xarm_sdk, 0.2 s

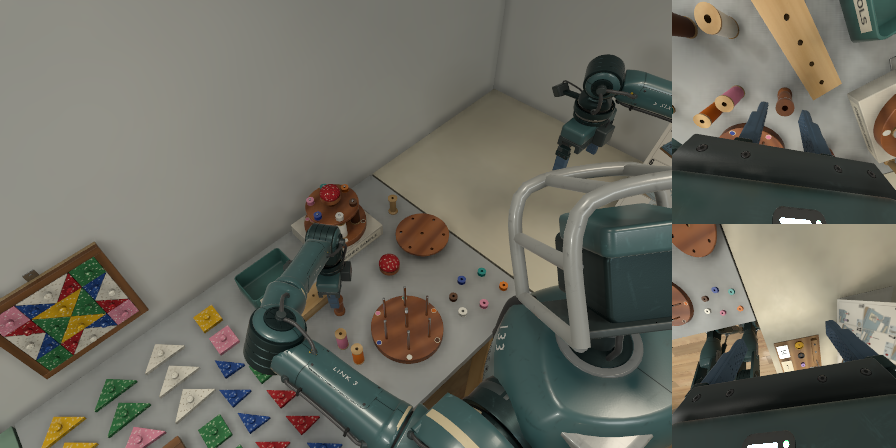R 302 -419 304, 0 0 -100, 0 -100 0, 110. L 526 85 85, 0 0 -100, 71 -71 0, 44. Base. Camera -31 387 1089, 55 -33 -77, -63 -77 -12
right.set_servo_cartesian([302.3, -419.4, 304.3, 180.0, 0.0, 0.0])
right.set_gripper_position(850)
left.set_servo_cartesian([526.1, 85.3, 84.9, -179.9, -0.3, 45.0])
left.set_gripper_position(339)
base.move(0.0, 0.0, 0.0)

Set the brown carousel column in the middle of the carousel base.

right.set_servo_cartesian([302.3, -419.4, 304.2, 180.0, 0.0, 0.0])
left.set_servo_cartesian([525.8, 83.9, 78.9, -179.9, -0.3, 45.0])
base.move(-0.1, 0.1, 0.0)
